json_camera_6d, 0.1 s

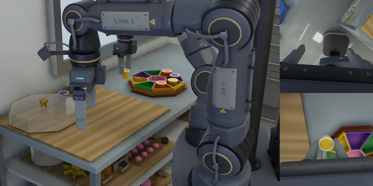R -61 -96 1813, -2 92 39, 53 -32 79, 40. L -123 45 1015, -1 92 39, 7 -39 92, 110. Base. Camera 705, 2 -92 -39
{"right": {"position": [-0.061, -0.096, 1.813], "rotation": [-0.850, -0.220, 0.479, 0.527, -0.321, 0.787], "gripper": 0.040}, "left": {"position": [-0.123, 0.045, 1.015], "rotation": [-0.997, -0.042, 0.063, 0.075, -0.388, 0.919], "gripper": 0.110}, "base": [0.000, 0.000, 0.000]}

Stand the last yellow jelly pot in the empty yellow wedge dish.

{"right": {"position": [-0.015, -0.099, 1.826], "rotation": [-0.859, -0.213, 0.465, 0.512, -0.325, 0.796], "gripper": 0.036}, "left": {"position": [-0.123, 0.045, 1.015], "rotation": [-0.997, -0.043, 0.063, 0.074, -0.388, 0.919], "gripper": 0.110}, "base": [0.000, 0.000, 0.000]}
